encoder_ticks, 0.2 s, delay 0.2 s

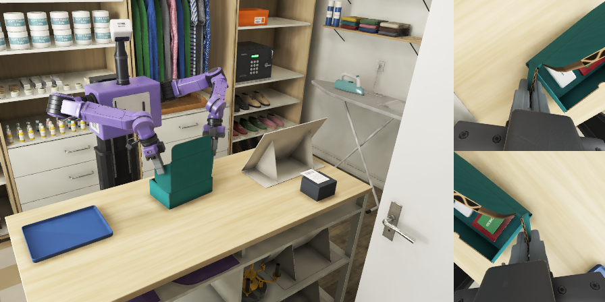R joints 118 33 62 84 -42 -76 14, 604 -128 188, 20 22 -95, 77 -64 1, 7. L joints 118 36 62 87 -44 -77 17, 598 141 186, 20 -22 -96, -73 -68 0, 7. Torso joints 743. Base. Camera 1768 -795 923, -68 59 -44, 64 77 4
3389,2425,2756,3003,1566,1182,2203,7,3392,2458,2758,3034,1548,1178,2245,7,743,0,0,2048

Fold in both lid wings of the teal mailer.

3538,2340,2608,3154,1423,1326,2805,5,3542,2362,2608,3174,1413,1308,2846,5,742,0,0,2048
